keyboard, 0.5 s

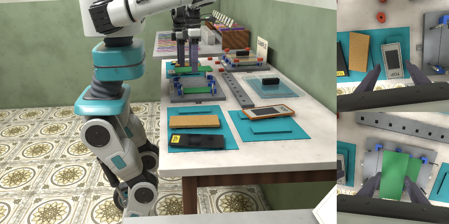R 92 341 1266, -1 100 -1, 6 -1 -100, 76. L 47 385 1501, 0 100 0, 9 0 -100, 80. Base. Camera 437, -2 40 92, 100 5 0

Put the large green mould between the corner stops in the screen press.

R> d3 f37 w27 e2 x4
